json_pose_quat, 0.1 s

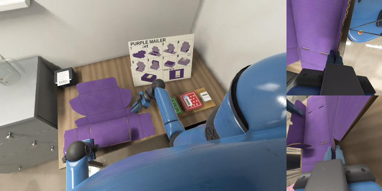R 438 -124 818, -2 71 -70, 96 -18 -21, 14. L 310 158 816, 17 -4 -98, -97 19 -18, 7. Base. Camera 90 -28 1599, 46 -21 -86, -42 -91 0
{"right": {"position": [0.438, -0.124, 0.818], "rotation": [0.314, -0.735, -0.556, -0.227], "gripper": 0.014}, "left": {"position": [0.310, 0.158, 0.816], "rotation": [0.056, -0.632, 0.770, -0.069], "gripper": 0.007}, "base": [0.000, 0.000, 0.000]}

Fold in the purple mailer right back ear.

{"right": {"position": [0.426, -0.120, 0.815], "rotation": [0.310, -0.757, -0.532, -0.220], "gripper": 0.000}, "left": {"position": [0.311, 0.158, 0.815], "rotation": [0.054, -0.635, 0.768, -0.066], "gripper": 0.000}}
